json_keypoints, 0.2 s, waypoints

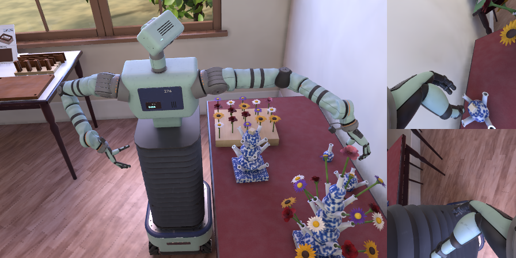R 123 -201 772, -33 92 -23, 55 -2 -84, 81, tips 13 -10 103, 18 89 104, 3 90 105. L 318 789 903, 0 -1 -100, -63 -78 1, 36, tips 13 -15 104, 20 -63 105, 5 -64 106. Base. Camera 1259 188 1781, -80 -4 -60, 0 100 -6
{"right": {"points": [162.5, -310.9, 799.6, 95.8, -200.1, 814.1, 150.7, -201.7, 729.7], "thumb": [12.6, -10.4, 103.3], "index": [17.8, 89.0, 104.3], "middle": [3.4, 89.6, 105.3]}, "left": {"points": [318.0, 789.9, 1022.6, 300.0, 766.9, 902.9, 335.1, 810.1, 902.3], "thumb": [13.2, -15.3, 104.3], "index": [20.3, -63.5, 105.2], "middle": [5.3, -63.6, 105.5]}, "base": [0.0, 0.0, 0.000]}

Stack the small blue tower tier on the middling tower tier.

{"right": {"points": [162.4, -310.9, 799.5, 95.7, -200.1, 813.9, 150.7, -201.7, 729.7], "thumb": [12.6, -10.3, 103.3]}, "left": {"points": [312.6, 808.4, 996.4, 297.5, 784.5, 876.5, 327.9, 831.1, 876.3], "thumb": [13.1, -15.3, 104.3], "index": [20.2, -63.1, 105.1]}, "base": [0.2, 0.0, -0.001]}
